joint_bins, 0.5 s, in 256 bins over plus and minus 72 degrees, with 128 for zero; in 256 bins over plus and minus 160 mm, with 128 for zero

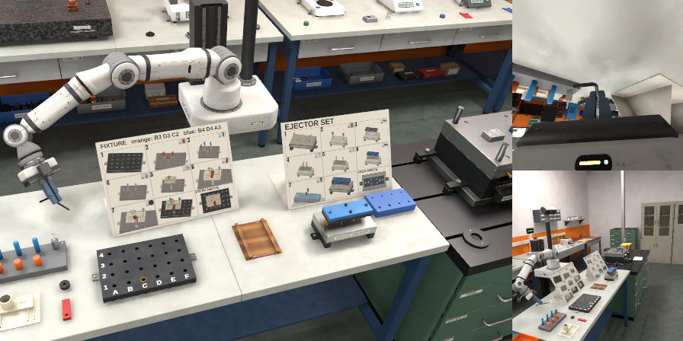R joints 74 75 43 43 79 51, 394 -638 81, 60 34 -72, -59 80 -12, 5. Torso joints 562. Base. Camera 1633 -515 1150, -71 31 -63, 34 94 8

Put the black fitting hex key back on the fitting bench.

128 137 122 127 124 141 1 128 128 128 128
